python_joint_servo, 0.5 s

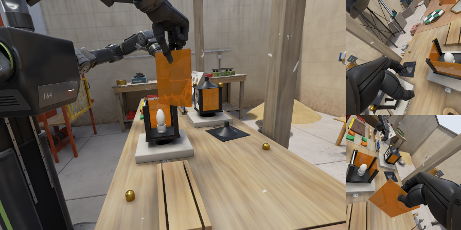R joints 122 56 -107 106 116 -51 -11, 515 -147 356, 8 11 -99, 55 82 14, 0, tips 13 34 103, 19 45 104, 6 44 105, -9 36 47, -18 35 42. L joints 131 78 -117 121 93 -62 18, 462 280 302, 0 0 -100, -90 44 0, 48, tips 13 -9 105, 20 -69 105, 5 -69 105, -8 -34 55, -18 -33 50. Torso joints 698. Base. Camera 529 -568 339, -5 96 -28, 100 3 -8
right.servo_j([2.128, 0.979, -1.864, 1.844, 2.033, -0.883, -0.184])
right.gripper.move(0.000)
right.move_thumb(0.013, 0.034, 0.103)
right.move_index(0.019, 0.045, 0.104)
right.move_middle(0.006, 0.044, 0.105)
right.move_ring(-0.009, 0.036, 0.047)
right.move_little(-0.018, 0.035, 0.042)
left.servo_j([2.288, 1.363, -2.041, 2.118, 1.616, -1.083, 0.322])
left.gripper.move(0.048)
left.move_thumb(0.013, -0.009, 0.105)
left.move_index(0.020, -0.069, 0.105)
left.move_middle(0.005, -0.069, 0.105)
left.move_ring(-0.008, -0.034, 0.055)
left.move_little(-0.018, -0.033, 0.050)
torso.move(0.698)
base.move(0.000, 0.000, 0.000)

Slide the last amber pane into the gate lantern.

right.servo_j([2.021, 0.746, -1.741, 1.806, 2.221, -0.891, -0.434])
right.move_thumb(0.017, 0.069, 0.080)
right.move_index(0.016, 0.026, 0.094)
right.move_middle(0.003, 0.023, 0.091)
left.servo_j([2.288, 1.364, -2.041, 2.119, 1.616, -1.083, 0.322])
left.move_index(0.020, -0.070, 0.105)
left.move_little(-0.017, -0.033, 0.050)
